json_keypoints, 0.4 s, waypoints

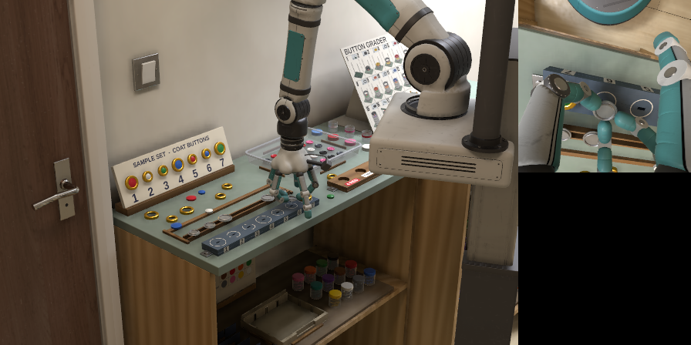R 418 -121 36, 0 0 -100, 91 40 0, 24, tips 0 -20 133, 90 -29 145, 12 17 132, -12 16 132, -95 -31 143. Base. Camera -89 1738 955, 28 -87 -40, -95 -30 -1
{"arm": {"points": [417.8, -121.8, 155.9, 397.8, -130.4, 35.9, 438.2, -112.6, 36.0], "thumb": [0.0, -19.9, 132.7], "index": [89.7, -29.4, 145.2], "middle": [11.8, 16.7, 132.0], "ring": [-11.5, 16.1, 132.0], "little": [-94.9, -30.9, 142.6]}, "base": [0.0, 0.0, 0.000]}

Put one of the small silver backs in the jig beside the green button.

{"arm": {"points": [417.7, -121.8, 150.4, 404.6, -127.6, 30.4, 431.3, -115.8, 30.4], "thumb": [0.0, -16.9, 130.8], "index": [95.0, -30.5, 141.9], "middle": [10.8, 14.7, 131.0], "ring": [-10.5, 14.1, 131.0], "little": [-94.3, -30.9, 142.4]}, "base": [0.1, -0.1, 0.000]}
